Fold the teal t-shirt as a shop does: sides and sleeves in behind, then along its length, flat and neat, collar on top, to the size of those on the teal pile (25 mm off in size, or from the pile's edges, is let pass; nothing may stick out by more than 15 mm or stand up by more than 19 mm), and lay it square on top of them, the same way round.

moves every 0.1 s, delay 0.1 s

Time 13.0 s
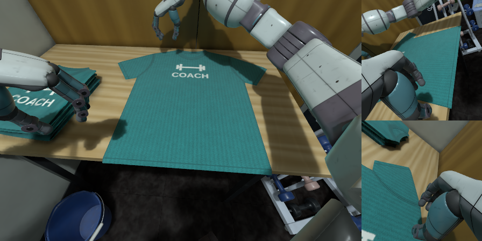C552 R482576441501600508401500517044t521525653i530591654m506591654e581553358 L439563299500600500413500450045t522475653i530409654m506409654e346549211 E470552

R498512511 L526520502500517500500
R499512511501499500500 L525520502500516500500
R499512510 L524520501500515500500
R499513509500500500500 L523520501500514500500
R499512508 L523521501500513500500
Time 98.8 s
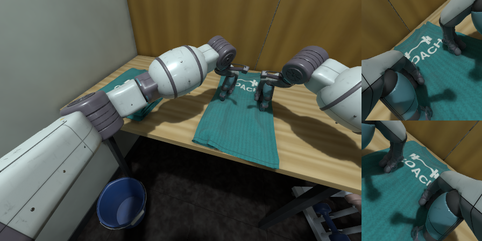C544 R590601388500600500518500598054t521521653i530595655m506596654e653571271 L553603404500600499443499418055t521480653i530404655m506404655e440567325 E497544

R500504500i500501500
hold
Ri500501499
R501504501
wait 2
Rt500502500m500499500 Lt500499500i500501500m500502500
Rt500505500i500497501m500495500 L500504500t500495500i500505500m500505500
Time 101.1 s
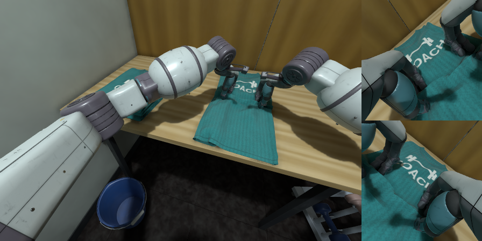C544 R590601388500600501518499598016t522541654i530585654m506571655e653571271 L553603404500600499443499418018t521465654i530423656m506429655e440567325 E497544

Rt500505500i500501501m500494500 Lt500493499i500502499m500507499
Rt500505500m500494500 Lt500492499m500506499
Rt500505499i500501500m500494499 Lt500492499m500506499
Rt499506499m500493499 Lt501496499i500503499m500502499
Lt501489497i500509498m500504498
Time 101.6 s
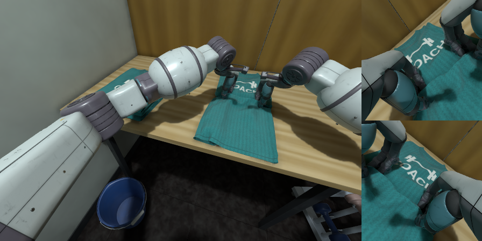C544 R590601388500600501518499598007t522547653i529585654m506564655e653571271 L553603404500600499443499418009t521459654i530424655m506435655e440567325 E497544

Rm500496499 Lt502482494i500513496m501506496
R500505500t500505500m500498499 Lt502480494i499513496m501507497
hold
Rt500506500 Lt502484495
Rt500506498i501500500m501496498 Li500510497m500507497
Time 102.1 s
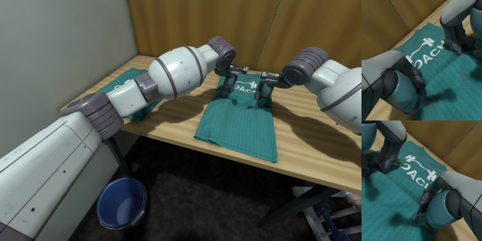C544 R590601388500600501518499598005t522549655i529585654m505564656e653571271 L553603404500600499443499418001t521454652i529430654m506436655e441567325 E497544

Rt501512495i500495499m501493497
Rt501519493i500490498m501491496 Lt502483494
Rt501521492i500489498m501490495 Li500510496m501507496
hold
Ri500495499
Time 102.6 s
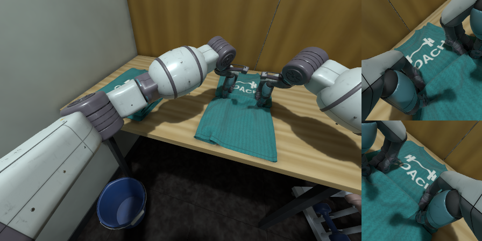C544 R590601388500600500518500598000t523553653i530578653m506565656e653571271 L553603404500600499443499418001t522455653i530431654m506437655e441567325 E497544

Lm500507497
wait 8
R500501501 L500501500
R500498501 L500498500
R501494501 L501494501
R501489500 L501489500
R501486500 L500486500
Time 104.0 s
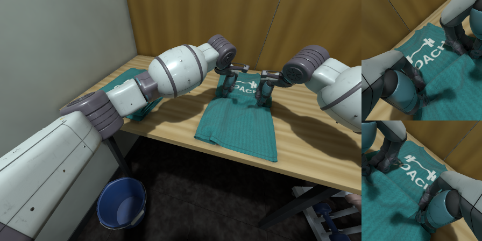C544 R590599388500600500518500598000t524554653i530578653m506565656e653570271 L553601403500600498443499418000t522454652i530431654m506437654e441566325 E497544

R500485500 L500485500
R500484500 L500484500
R500483501499501500500 L500483500
R500482501 L500482500
R500482500 L500482500501500500500
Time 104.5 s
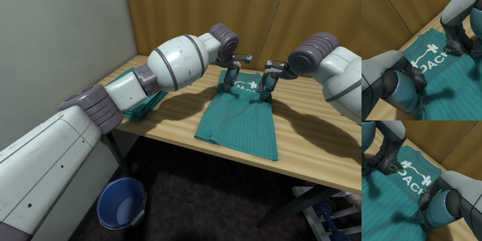C544 R590591388500600499519501598000t524554653i530578653m506565656e652568274 L553592403500600499443499418000t522454652i530431653m506437654e441562326 E497544

R501482500 L500482500e499488502
R501483500 L499482500
R500484500 L499483500
R500485500 L500486500
R500486500 L500486500
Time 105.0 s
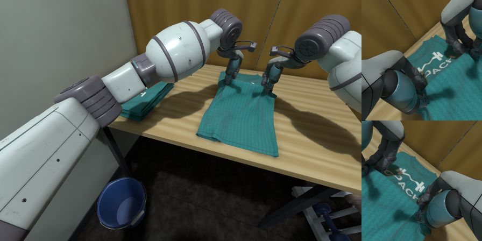C544 R590581388500600499519501598000t524554653i530578653m506565656e651566276 L553583404500600499443499418000t522454652i530431653m506437654e441557327 E497544

R500488500 L500487500
R500490500 L500490500
R500492500 L500493500
L500496500
R500499501
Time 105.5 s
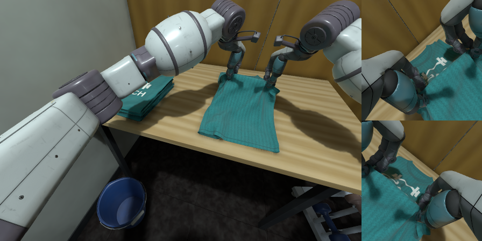C544 R590576388500600499519501598000t524554653i530578653m506565656e651564277 L553577404500600499443499418000t522454652i530431653m506437654e442554327 E497544

hold
hold
hold
hold
R500496499e501494501 L500496500
R500492499 L500492500501500500500
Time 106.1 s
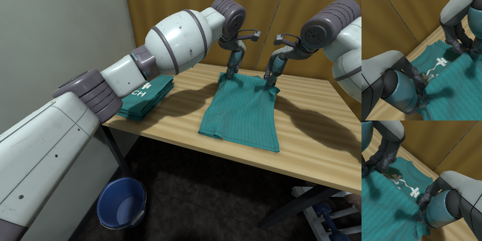C544 R590575388500600499519501598000t524554653i530578653m506565656e651564277 L553577404500600499443499418000t522454652i530431653m506437654e442554327 E497544

R500488499 L500488500
R500487500501500499500 L499487499
R500485500 L500485499
R500484499 L500484500501500500500e499489501
R500482499501500500500 L500482500
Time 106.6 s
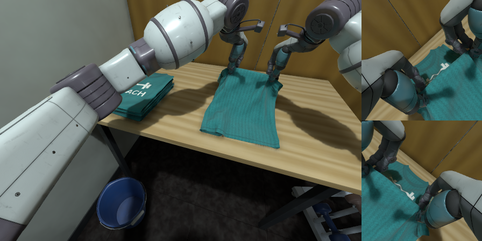C544 R590568388501600500519500598000t524554653i530578653m506565656e650561279 L553569403500600501443501418000t522454652i530431653m506437654e442549328 E497544

R500481499 L499481500501501500500
R500480500501500499500 L500479499501501499500
R500478500 L500479499501500499500
R499478500501500500500 L500478500
R500476499501500500500 L499476500501500500500
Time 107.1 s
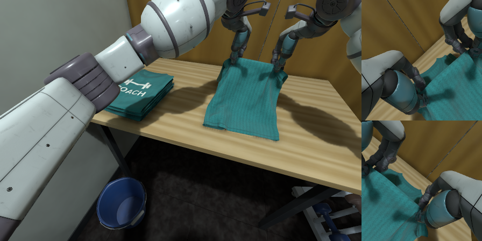C544 R590556388501600502519498598000t524554653i530578653m506565656e649558282 L553558403501600503443503418000t522454652i530431653m506438654e443544328 E497544

R500476499501500499500 L500475499502500500500
R500475500502500499500 L500475499502500499500e500484501
R499474500 L499474499
R500473500501500499500e497487507 L499473500501500499500
R500473500501500499500 L500473499
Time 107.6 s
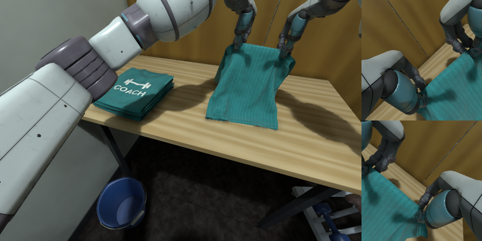C544 R590543387503600505519495598000t524554653i530578653m506565656e647553286 L553544403502600505443505418000t522454652i530431654m506438654e443536328 E497544

R500473500502500499500 L500473499502500500500
R499474499502500499500 L500474499503500499500
R499473500503500499500 L499473500503500499500
R499473500503500499500 L499473500502500499500
R499473500502500499500 L499473499502500499500
